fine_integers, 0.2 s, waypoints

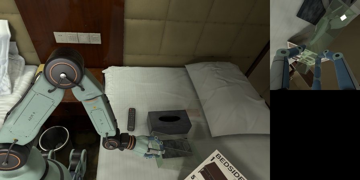R 18 -578 719, -7 -91 -41, 22 -41 88, 27, tips 0 -36 146, 6 14 141, -5 14 141. Base. Camera -297 -386 1444, 70 -9 -71, -6 -100 7
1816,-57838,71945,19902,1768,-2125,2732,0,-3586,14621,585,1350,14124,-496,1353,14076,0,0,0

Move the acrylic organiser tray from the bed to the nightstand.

1065,-56728,72989,20189,2247,-1946,1231,0,-190,13112,-1198,-695,12374,1109,-599,12420,-13,3,0
